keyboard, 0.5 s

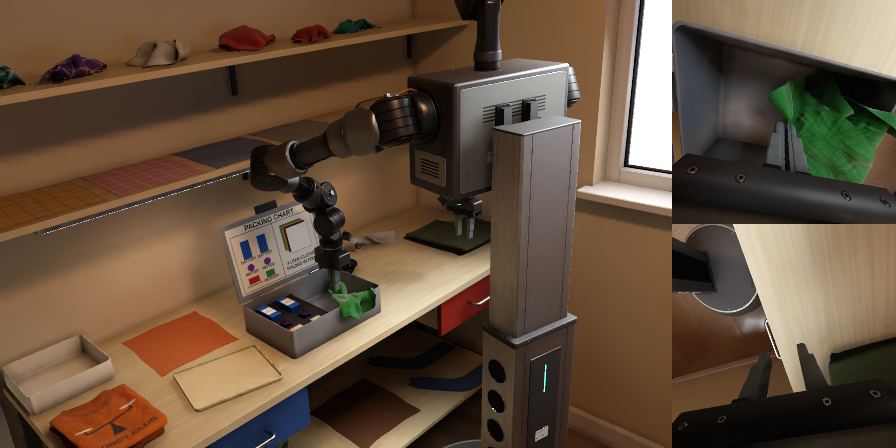R 362 814 1927, 0 100 0, -64 0 77, 35. L -65 878 1732, 0 100 -1, 68 -1 -73, 2. Base. Camera 1746, -3 36 93, 100 7 0

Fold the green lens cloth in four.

L> a26 f48 w26 z3
